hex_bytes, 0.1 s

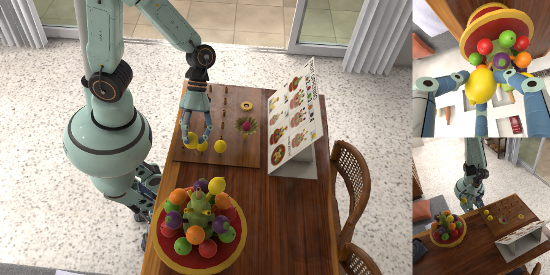R -41 902 743, -11 76 -64, 58 -47 -66, 39, tips 0 -27 146, 23 14 146, -24 15 146. Base. Camera 1997, 0 77 64, 100 -1 0

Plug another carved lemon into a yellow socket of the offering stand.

7288C58B57D27FD883D4D800800800800800800800800800800800800
